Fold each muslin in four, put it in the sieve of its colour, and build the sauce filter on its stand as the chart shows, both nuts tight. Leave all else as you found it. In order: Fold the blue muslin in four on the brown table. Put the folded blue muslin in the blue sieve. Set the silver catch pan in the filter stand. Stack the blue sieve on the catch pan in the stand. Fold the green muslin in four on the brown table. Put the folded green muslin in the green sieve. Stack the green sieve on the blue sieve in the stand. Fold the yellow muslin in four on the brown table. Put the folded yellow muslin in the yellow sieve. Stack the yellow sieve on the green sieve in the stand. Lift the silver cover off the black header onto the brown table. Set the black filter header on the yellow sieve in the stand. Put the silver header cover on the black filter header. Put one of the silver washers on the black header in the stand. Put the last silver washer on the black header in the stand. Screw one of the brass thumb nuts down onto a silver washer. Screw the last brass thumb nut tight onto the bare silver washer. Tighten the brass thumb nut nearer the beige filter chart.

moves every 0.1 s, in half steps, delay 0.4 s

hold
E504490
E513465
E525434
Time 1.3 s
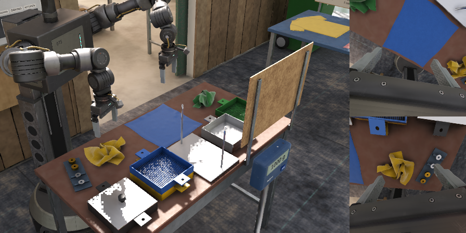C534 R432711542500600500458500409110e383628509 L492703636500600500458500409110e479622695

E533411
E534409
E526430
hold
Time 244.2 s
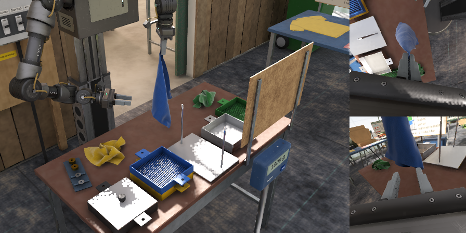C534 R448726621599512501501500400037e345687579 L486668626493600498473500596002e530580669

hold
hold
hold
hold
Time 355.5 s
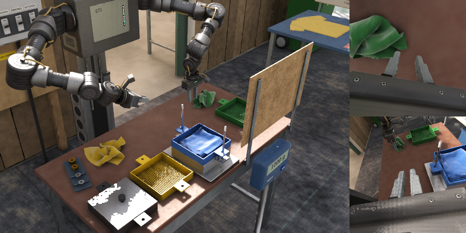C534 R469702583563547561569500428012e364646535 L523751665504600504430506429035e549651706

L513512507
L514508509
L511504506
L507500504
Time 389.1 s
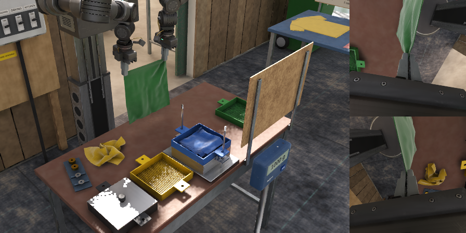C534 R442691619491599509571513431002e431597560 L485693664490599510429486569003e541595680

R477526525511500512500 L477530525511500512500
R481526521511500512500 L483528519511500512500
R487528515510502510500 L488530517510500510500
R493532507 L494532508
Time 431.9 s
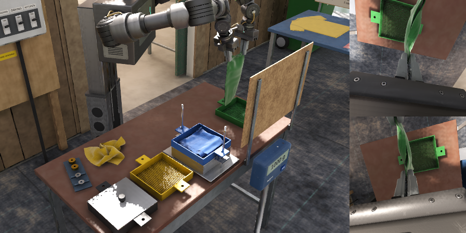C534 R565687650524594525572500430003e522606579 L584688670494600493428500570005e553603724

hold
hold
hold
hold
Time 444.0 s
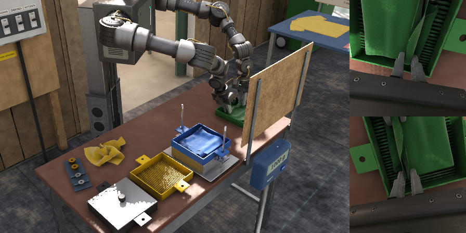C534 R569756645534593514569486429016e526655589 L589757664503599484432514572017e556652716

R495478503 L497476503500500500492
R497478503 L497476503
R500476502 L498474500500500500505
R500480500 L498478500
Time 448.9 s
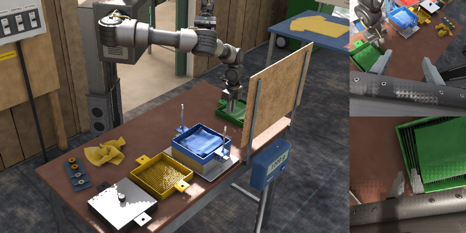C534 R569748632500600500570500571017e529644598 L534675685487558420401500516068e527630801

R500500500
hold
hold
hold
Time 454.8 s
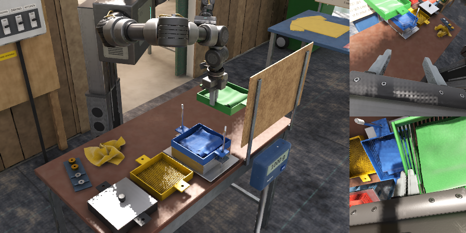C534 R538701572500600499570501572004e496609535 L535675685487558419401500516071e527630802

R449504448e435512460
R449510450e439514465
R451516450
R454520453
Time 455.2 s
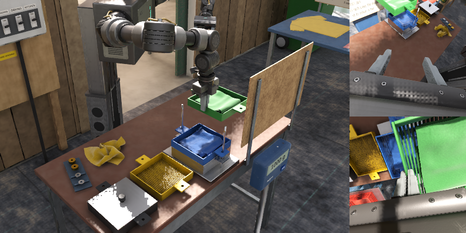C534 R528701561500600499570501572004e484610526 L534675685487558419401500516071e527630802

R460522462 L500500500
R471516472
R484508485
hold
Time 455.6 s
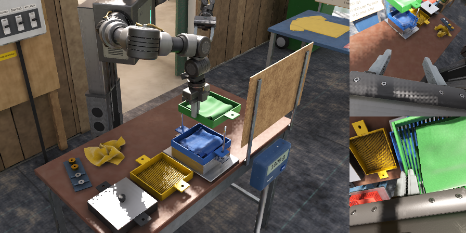C534 R518703551500600499570501572004e472613519 L534675685487558419401500516071e527631802

hold
R500498502501500498500
hold
hold
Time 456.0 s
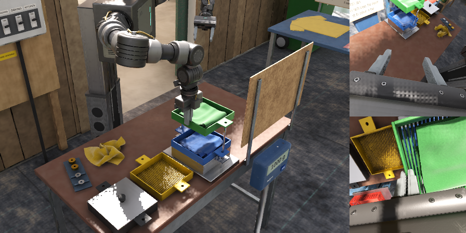C534 R512707545500600499570501572004e464616515 L534675684487558419401500516071e527631802

R500500500
R502504501502500500500
R504508501504500501500
R502508501
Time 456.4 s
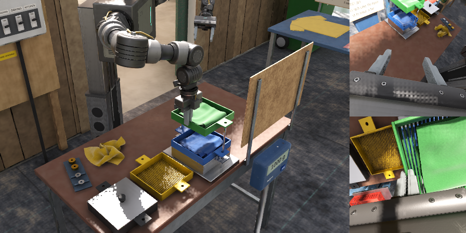C534 R512707545500600499570500571004e464617515 L535675685487558419401500516071e527631802

R500508500
R498508500
R500510500
R500510500
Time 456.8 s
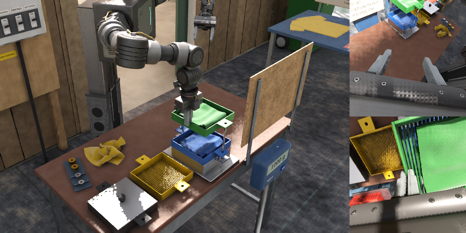C534 R512708545500600500570500571004e464617515 L534675685487558419401500516071e527631802

R500510500
R500508500
R500508502
R500508502
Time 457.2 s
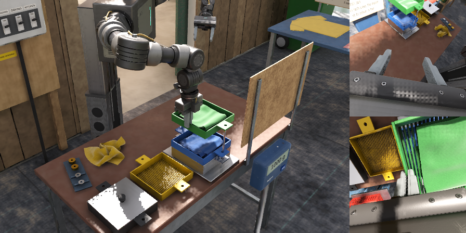C534 R512710545499600501570500571004e465618515 L534675685487558419401500516071e527631802

R498508500
hold
R500500500
hold
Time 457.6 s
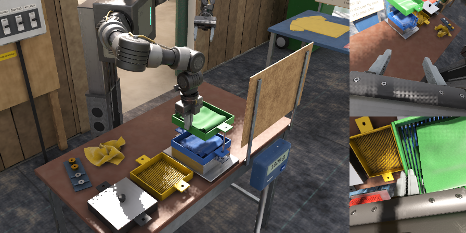C534 R513712545499600501570500571004e465619515 L535675685487558419401500516071e527631802

hold
hold
R500506502
R500516502
R498530500
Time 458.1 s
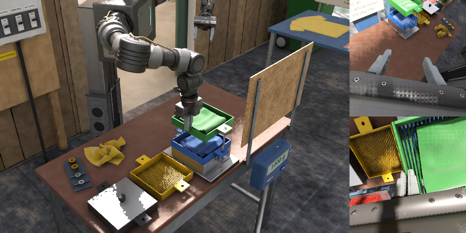C534 R512713545499600501570500571004e465620515 L534675685487558419401500516071e527631802

R498540500
R500544500
R500546502
R500544502e509536502
R500544502e506534501
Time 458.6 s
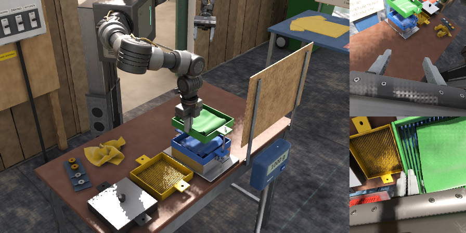C534 R513717545499600501570500571004e466622515 L534675685487558419401500516071e527631802

R500536500
R498526500
hold
R500502500
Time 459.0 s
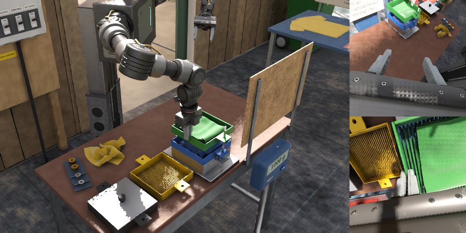C534 R512726545499600501570500571004e469627515 L535675685487558419401500516071e527631802

hold
hold
hold
R500500502
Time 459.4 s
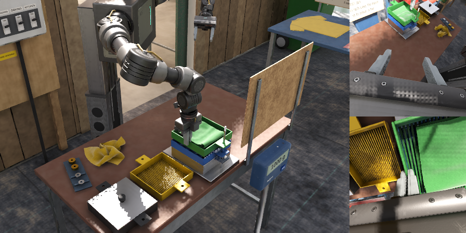C534 R512732545499600501570500571004e469631515 L535675685487558419401500516071e527630802

R500502502
R500506500
R500506500
R498508500
R499508502
R499508502
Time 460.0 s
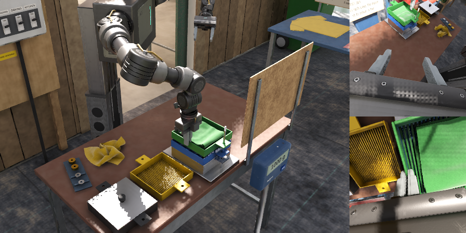C534 R513732545499600501570500571004e470631515 L534675685487558419401500516071e527630802

R500506502
R500506500
R500506500500500500500
R500498500
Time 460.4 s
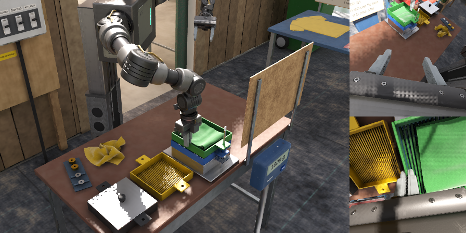C534 R512734545499600501570500571004e470632515 L535675685487558419401500516071e527630802

hold
hold
hold
hold
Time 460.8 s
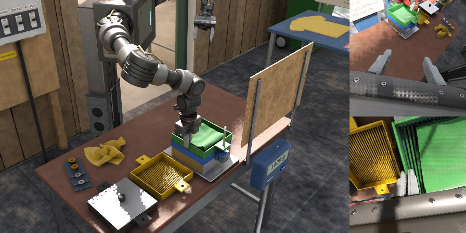C534 R513735545500600501570499572004e470633516 L534675685487558419401500516071e527630802

hold
R500500500500500500512
R500502498499500502500
hold
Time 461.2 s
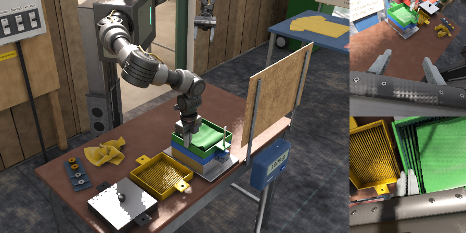C534 R513735545500600501570500572004e470633516 L535675685487558419401500516071e527630802

R498500500500500500500
hold
hold
hold
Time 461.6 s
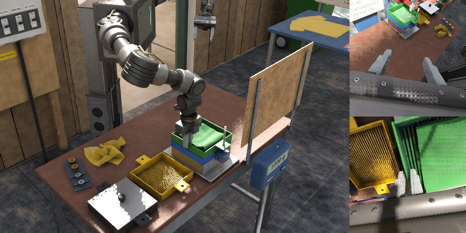C534 R513735545499600500570500572016e471633516 L534675685487558419401500516071e527630802

R501486498
R501472498
R502454500
R498442500500500500505
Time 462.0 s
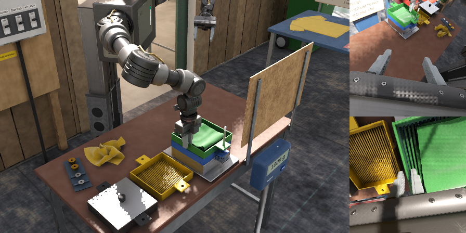C534 R512735545499600500570500572016e471633516 L534675685487558419401500516071e527630802

R496434499
R491436496500502500506
R490448494
R491462496500502500500
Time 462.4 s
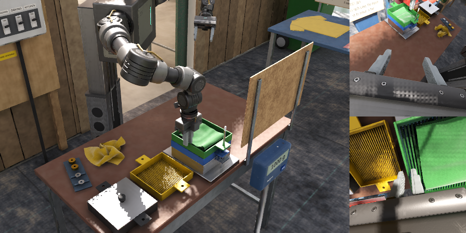C534 R513730545499600501570500572016e469631515 L535675685487558419401500516071e527630802

R495478497
hold
hold
hold
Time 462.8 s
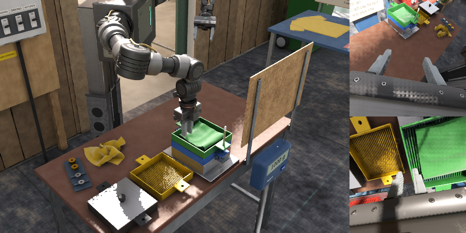C534 R511718544500600500570500571022e465625514 L534675685487558419401500516071e527630802

B498500497
B494500487
B487500472
R493500498 B480501457
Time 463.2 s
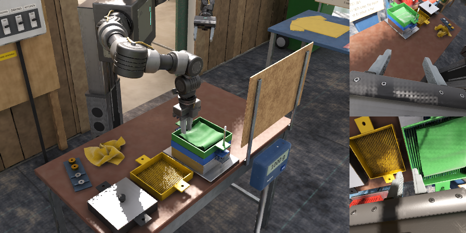C534 R511715544500600500571500571022e463624514 L534675685487558419401500516071e527630802

R491500496499500498500 L493496496 B474501445
B469502436
R496498499 B465502429
R496498502500502500500 B464503425
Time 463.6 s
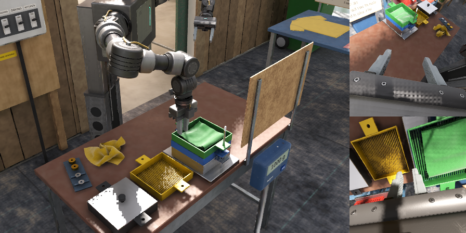C534 R505715542499600500573500568022e456624513 L533676682484558420402499519071e529630799

L501500502 B463503423
B464503425
B466502432
B470502440
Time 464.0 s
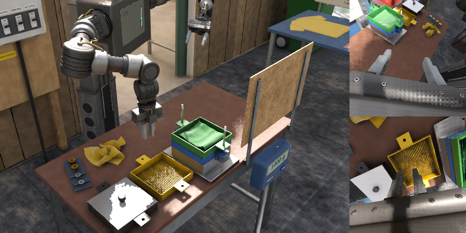C534 R468716534500600500584500554022e415624515 L521675667470558424407500537071e538630783

L502502503 B475501449
B482501461
R507500499 B488501475
L506502500 B495501489
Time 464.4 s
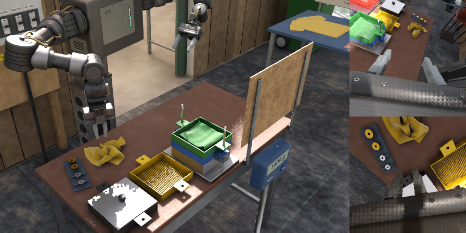C534 R423715535500600500594500534022e367624528 L504675653454558432417500556071e546630762

R507500499500498500500
R506500500
L503500500
hold
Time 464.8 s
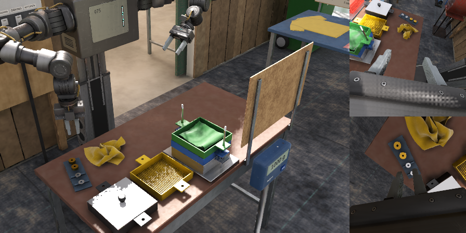C534 R398715540500600500597500522022e343624539 L493675647447558438424500565071e548630750

hold
hold
hold
hold
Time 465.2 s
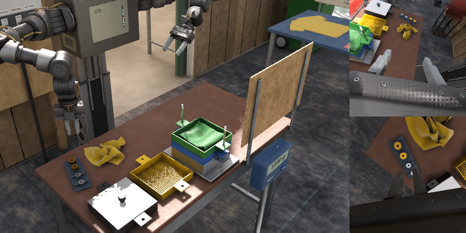C534 R399715540500600500597500523022e343624539 L494676647446558438424500565071e548631751

hold
hold
R499504507500506500500 B500500500
R500510514500514500503
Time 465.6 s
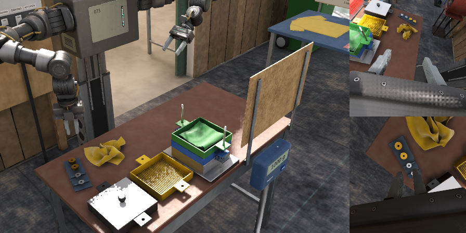C534 R399715540500600500597500523022e342624539 L493675647446558438424500565071e548630751

R503516523500526500500
R503520528500532500503
R503522531499536499500
R501524533499536499500
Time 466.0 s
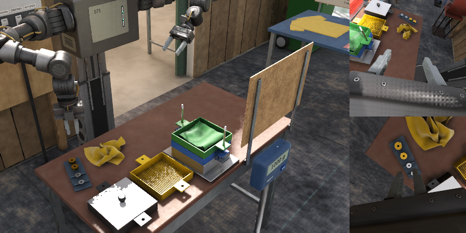C534 R399715540500600500598500522022e342624539 L493675647446558438424500566071e548630750

R503524531500536497500
R501526530501536499503
R501526530500536500500
R501526530500536500500
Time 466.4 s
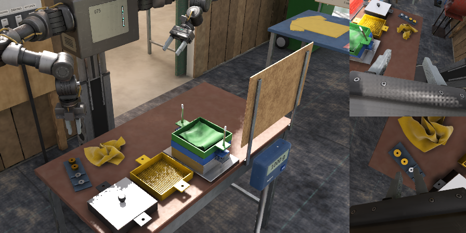C534 R399719545500600500600500502025e344627539 L493675647446558438424500566071e548630750

R501526530500536500500
R501528530500536500500e518514496
R501528530499536499500e521512496
R500528528499536499503
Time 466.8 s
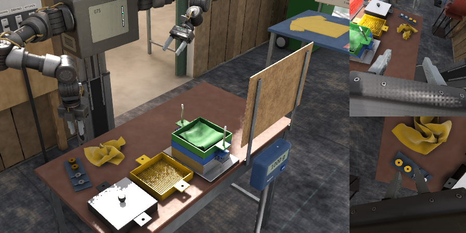C534 R399724551501600499597499477028e346630538 L493675647446558438424500566071e548630750

R500528528499536499500
R500530528500536497500
R501530527500536497500
R501530527499536499500
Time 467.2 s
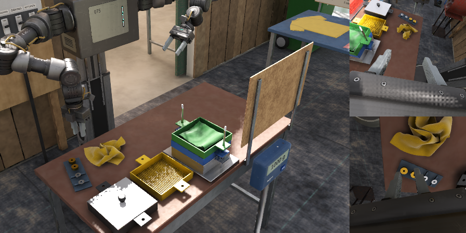C534 R400730557501600499589498454028e349633537 L493675647446558438424500565071e548631750

R501530527499536499500
R501532527499536499500
R501532524499536499503
R500534525499536499500e528526500
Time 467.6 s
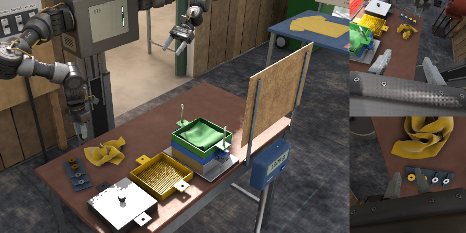C534 R400735562502600498575497434031e353637537 L493675647446558438424500566071e548630750

R500532525499536499500e527524499
R500532523499534499500e527526502
R500528520499530499500
R500520514499522499500
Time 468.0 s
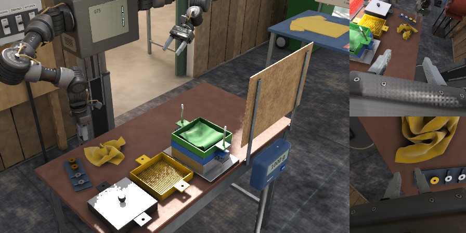C534 R400742567502600496556496417031e358642536 L493675647446558438424500565071e548630750

R500510508499512499500
hold
hold
hold
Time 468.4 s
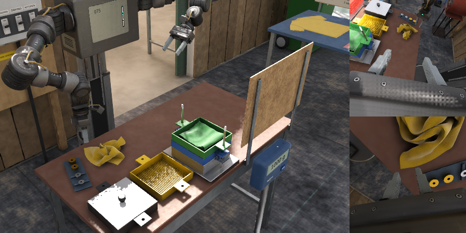C534 R400748572502600494535494407034e363648537 L493675647446558438424500565071e548631750

R500508500500502500500
R500516500500504500500
R500528500501508501500
R500534497500510500500
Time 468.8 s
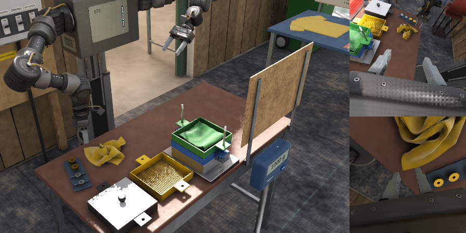C534 R400749573502600494530493405034e364649537 L493675647446558438424500566071e548630750

R499540499500512500500
R499538499501510499500
R500532500501508499500
R500524500500508500500
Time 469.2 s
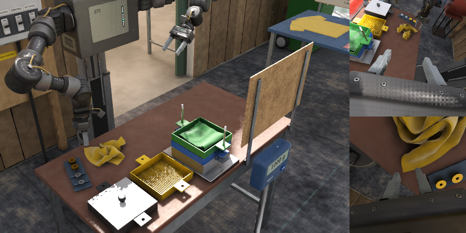C534 R400753573501600494527494404034e364651537 L493675647446558438424500565071e548631750

R500512500
R500504500
hold
hold
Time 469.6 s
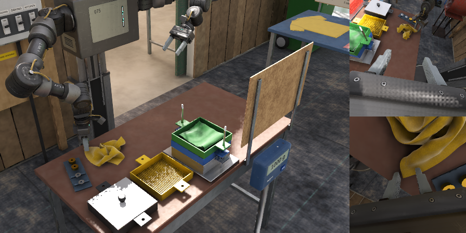C534 R400760573501600494520494402034e363656538 L493675647446558438424500565071e548631750

hold
R500502500
R500504500
R500506500
R500506500
R500506500
